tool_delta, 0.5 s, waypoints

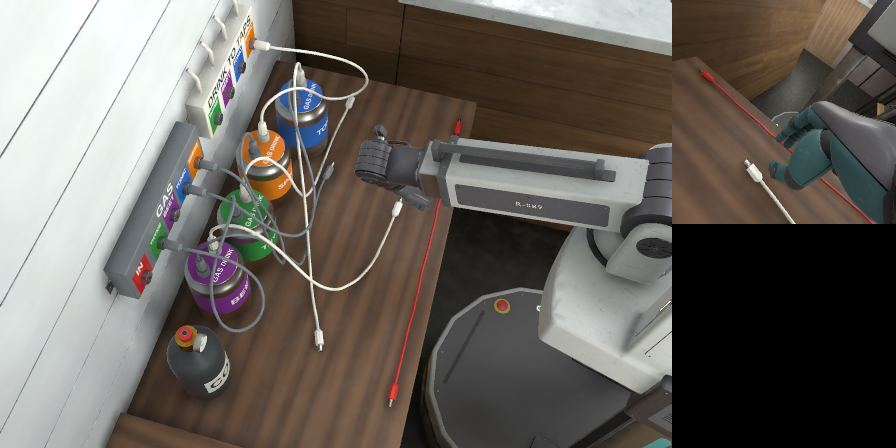R 168 1284 808, -10 97 24, 99 11 -3, 27, tips 15 26 122, 24 69 123, 6 69 123, -9 31 79, -18 32 70. Base. Camera 2155, 0 87 49, 100 0 0

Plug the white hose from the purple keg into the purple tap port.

R496488549491499501501t500500500i500499500r500500499l500500501 B500500500
